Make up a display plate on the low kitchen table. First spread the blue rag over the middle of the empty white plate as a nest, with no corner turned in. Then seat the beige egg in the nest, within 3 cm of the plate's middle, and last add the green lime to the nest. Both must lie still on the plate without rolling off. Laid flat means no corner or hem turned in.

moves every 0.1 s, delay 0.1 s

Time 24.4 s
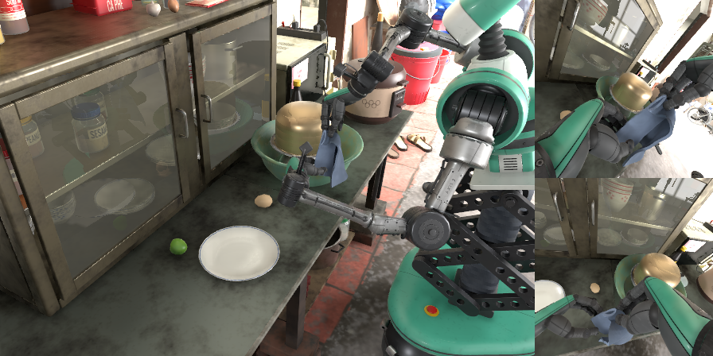C533 R540637526481594472448514584001t514536625i521551626m504551627r488547622l472549609e605585591 L535659516575534557561499421019t515470624i521437625m504437625r488437622l472435609e593667457

Lt500496500i500505500m500505500r500505500l500505500
Lt500496500i500505500m500505500r500505500l500505500
Lt500496500i500505500m500505500r500505500l500505500
Lt500496500i500505500m500505500r500505500l500505500
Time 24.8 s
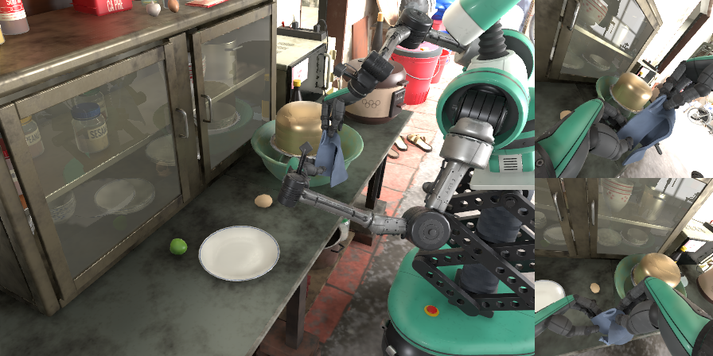C533 R540637526481594472448514584001t514536625i521551626m504551627r488547622l472549609e605585591 L535659516575534557561499421008t515466624i521442625m504443625r488443622l472441609e593667457

Lt500496500i500505500m500505500r500505500l500505500
Lt500495500i500506500m500505500r500506500l501506500
Lt500494500i500506499m500505500r500506500l501506500
Lt500493499i500507498m500505499
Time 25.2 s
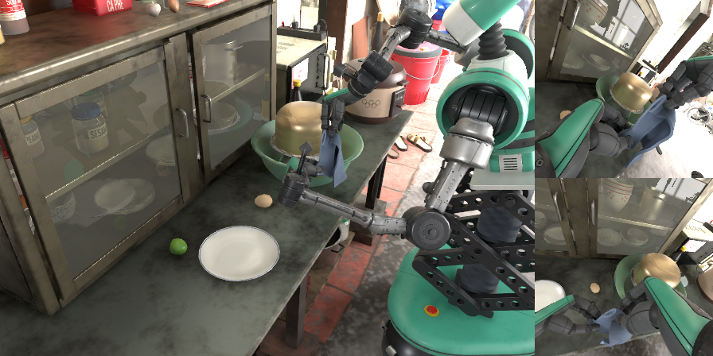C533 R540637526481594472448514584001t514536625i521551626m504551627r488547622l472549609e605585591 L535659516575534557561499421001t515463625i521447626m504449626r488449622l472447609e593667457

Li499504499m500501500
Lt500488496i499508497m500503498
Lt500483494i498511496m500504498
Lt501480493i499512495m500505497
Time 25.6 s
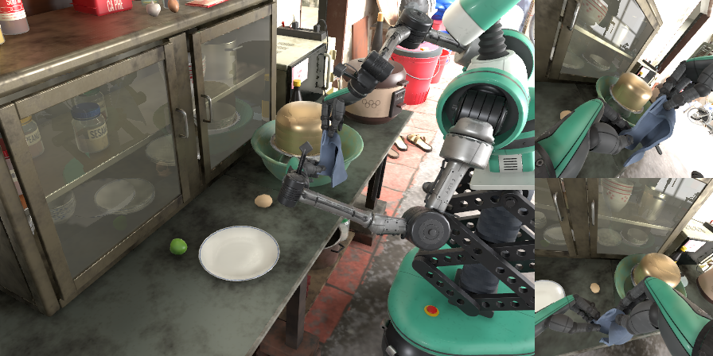C533 R540637526481594472448514584001t514536625i521551626m504551627r488547622l472549609e605585591 L535659516575534557561499421000t516463626i521447626m504451626r488453622l473451609e593667457

hold
hold
hold
hold
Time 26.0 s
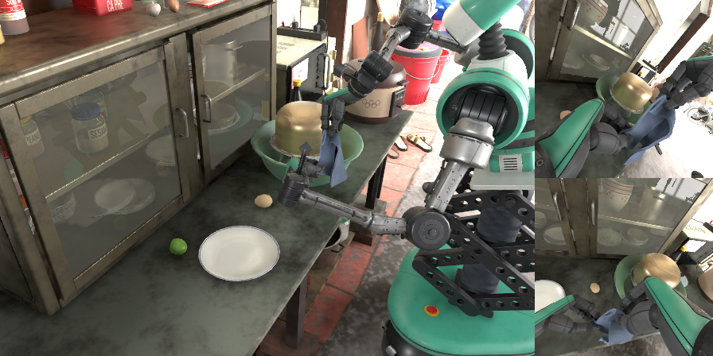C533 R540637526481594472448514584001t514536625i521551626m504551627r488547622l472549609e605585591 L535659516575534557561499421000t516461625i522446626m503452625r488453622l473451609e593667457

hold
hold
hold
hold
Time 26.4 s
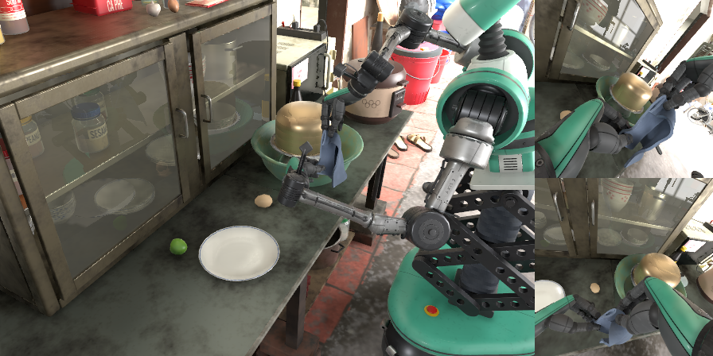C533 R540637526481594472448514584001t514536625i521551626m504551627r488547622l472549609e605585591 L535659516575534557561499421000t516461625i522446626m503452625r488453622l473451609e593667457

R503503492499496502500 L502497490497498504500
R506506483497491504500 L504495479493496507500
R508507477496487505500 L506494471489495509500
R509508475495485506500e497512506 L506493468488494510500
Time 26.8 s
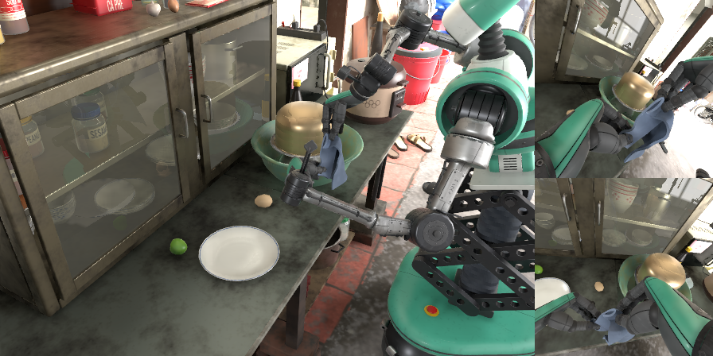C533 R541638523480593469442514581001t514536625i521551626m504551627r488547622l472549609e605585591 L535658512571541558564499423000t516461625i522446626m503452625r488453622l473451609e595666454

R509509474495485506500e496518507 L506493467488493511500
R509509474495485506500 L506493466487493511500e518487472
R509510474495485507500 L507493467487494511500e519486474
R509509473495484507500e497516502 L507491467488494511500
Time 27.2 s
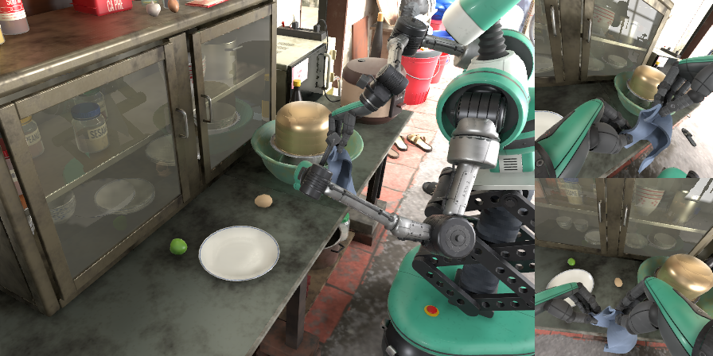C533 R545642511480589459425513565001t514535625i521551626m504551627r488547622l472549609e604591593 L537657497557562555572495431000t516461625i522446626m503452625r488453622l473451609e602662444

R509509473495484506500e496524503 L507493467488494511500
R508509474495485506500m500493497e496529501 L507494467487494510500
R508509474495485506500e498528501 L507494467487494510500e521489485
R509509473495485506500e499529500 L507493468487494511500e523488485
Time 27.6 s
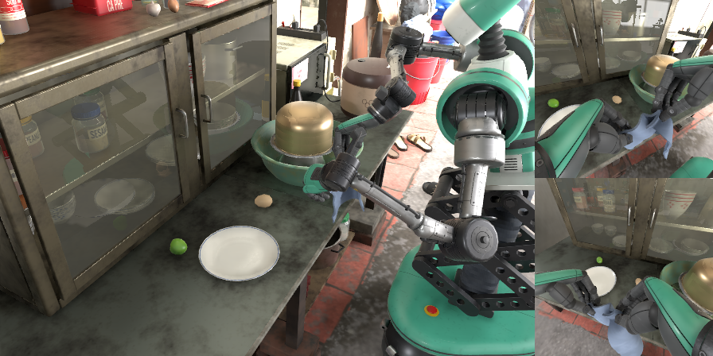C533 R549646499482584448411509545001t515535625i521551626m504551626r488547622l472549609e603600594 L540654483540579546579496439000t516461625i522446626m503452625r488453622l473451609e610659438

R509510474495485507500e500529500 L507494469487493511500e521494492
R507512476495485506500e501530499 L506497470488493510500
R504517481496488505500e502532499 L503505476490495508500
R501523487497491504500e504534498 L500514484492497505500
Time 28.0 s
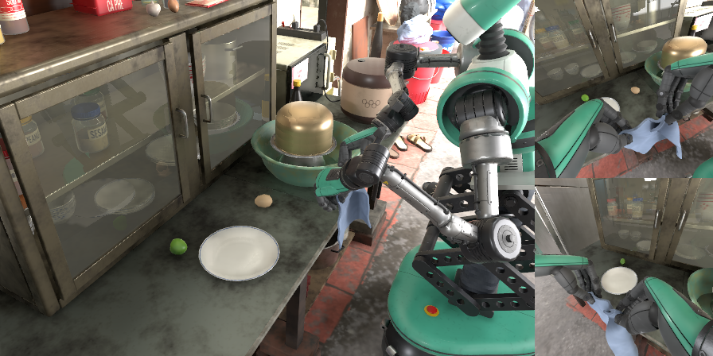C533 R552650488488579439403503523000t515535625i521551626m503550626r488547622l472549609e602612594 L542653469521592533586498449000t516461625i522446626m503452625r488453622l473451609e620656434

R495530496e507538499 L495526494
R489534504500499502500e510540500 L489534503498500500500
R481534510501500504500e512539501 L481535510497500497500
R474529514502500505500e512534501 L474529515496500494500
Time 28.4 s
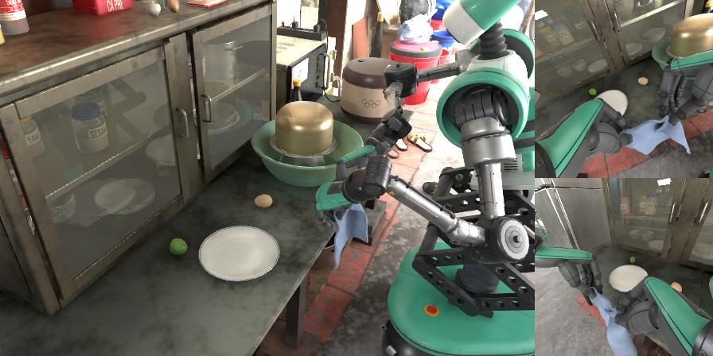C533 R551663485490577437401499515000t515535625i521551626m503550626r488547622l472549609e605628593 L540663465517595527587498451000t516461625i522446626m503452625r488453622l473451609e624658436

R471526517502500505500e511526500 L470525517496500494500
R471525517502500505500 L469524517496499494500
R473523516502501505500 L471523516497499495500
R474524515501501504500e507515495 L474524515497500496500
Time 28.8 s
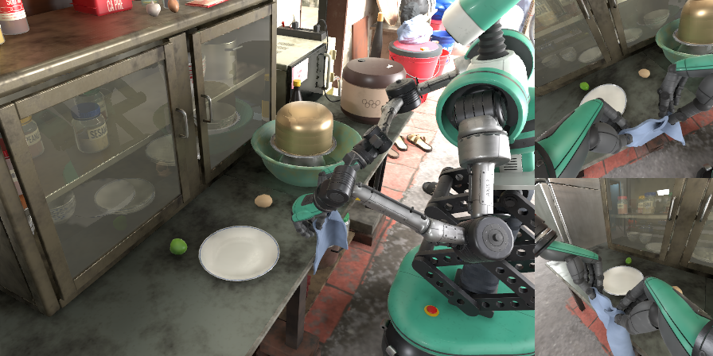C533 R539675491484578439401491514000t515535625i521551626m503550626r488547622l472549609e609639593 L528675472526594521587487452000t516461625i522446626m503452625r488453622l473451609e613655434

R475525514501500504500e507515493 L475524514497500497500
R478525513502500504500 L476523513498499497500
R482523510 L480520511499499498500
R485522508501501502500 L484516509499500498500
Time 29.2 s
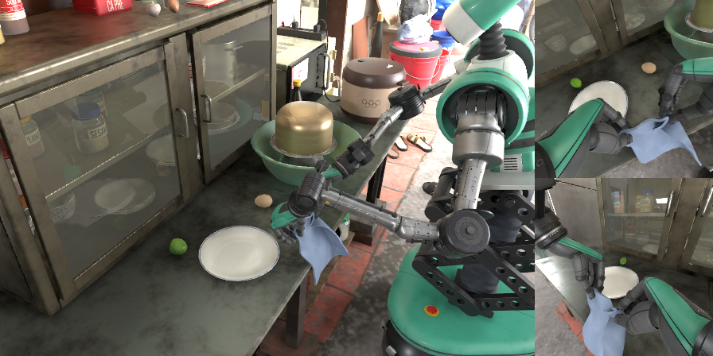C533 R528686497480578441402485514000t515535625i521551626m503550626r488547622l472549609e612644590 L517686477532593518585479452000t516461625i522446626m503452625r488453622l473451609e601652435

R487522508501501503500 L487513508499500498500
R488521507 L488512507499500499500
R489519506500500502500 L489511506499500499500
R491515505501500502500 L491509505499499499500
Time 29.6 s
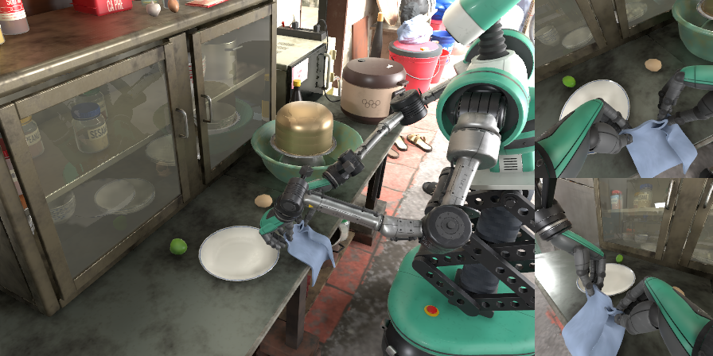C533 R522696501477578442403482514000t515536625i521552626m503550627r488547622l472549609e613646586 L511693481536592516584475452000t516461625i522446626m503452625r488453622l473451609e594652438

R496509503 L495504503
R499503502
L500499500
hold
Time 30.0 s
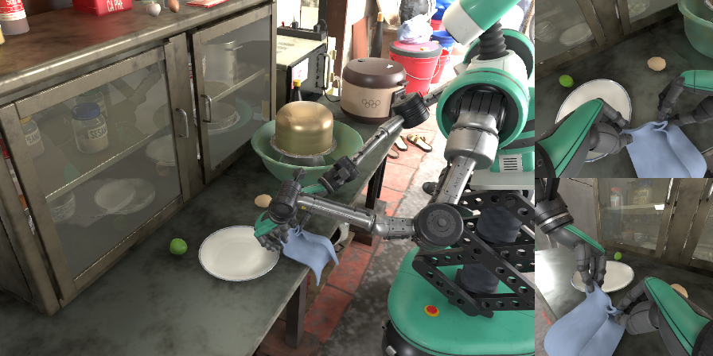C533 R519701502476578443403480514000t515536625i521552626m503550627r488547622l472549609e614647583 L508695482537592515585474453000t516461625i522446626m503452625r488453622l473451609e591652439

hold
hold
hold
hold
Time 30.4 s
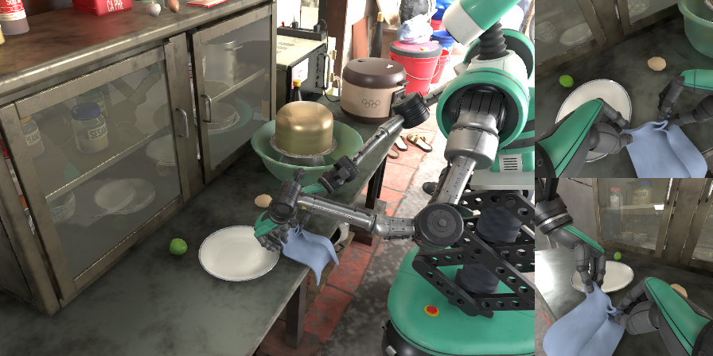C533 R519701502476578443403480514000t515536625i521552626m503550627r488547622l472549609e614647583 L508695482536592515585474453000t516461625i522446626m503452625r488453622l473451609e591652439

hold
hold
hold
hold
